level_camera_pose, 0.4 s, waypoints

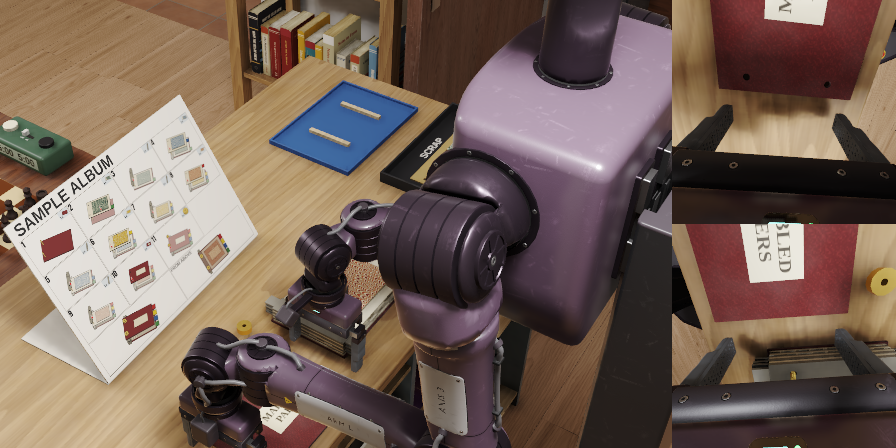R -20 1171 1051, 1 100 0, -83 0 56, 110. L -163 1169 841, 1 100 -1, 83 -1 -56, 110. Base. Camera 1204, 0 65 76, 100 0 0
R495793513501600500417500556110 L459792460501600499583499444110 B500500500

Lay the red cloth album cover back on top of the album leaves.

R494798510500600500417500556110 L461798462500600499583499444110
